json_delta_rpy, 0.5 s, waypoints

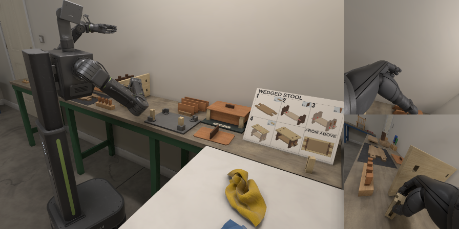R 429 106 82, -20 27 -94, 43 89 16, 20, tips 12 19 105, 20 52 106, 6 52 106, -8 34 56, -18 33 50. L 436 252 563, 38 -92 -9, -92 -39 1, 81, tips 13 10 103, 18 -89 104, 3 -89 105, -11 -90 102, -24 -88 86. Base. Camera -345 -1298 617, 61 70 -39, 76 -66 0

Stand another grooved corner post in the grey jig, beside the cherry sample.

{"right": {"position": {"x": 47.8, "y": -112.3, "z": 41.2}, "rotation": {"roll": 0.2, "pitch": 0.2, "yaw": -10.5}, "grip": 0.04, "thumb": {"thumb_x": 0.9, "thumb_y": 15.6, "thumb_z": -3.9}, "index": {"index_x": -1.3, "index_y": -7.8, "index_z": -2.5}, "middle": {"middle_x": -1.0, "middle_y": -4.0, "middle_z": -2.0}, "ring": {"ring_x": 0.0, "ring_y": 0.0, "ring_z": -4.4}, "little": {"little_x": 1.0, "little_y": 1.0, "little_z": -3.6}}, "left": {"position": {"x": 0.1, "y": -0.4, "z": 0.1}, "rotation": {"roll": 0.1, "pitch": 0.0, "yaw": 0.0}}, "base": {"forward": 0.2, "left": 0.0, "turn_left": 0.0}}
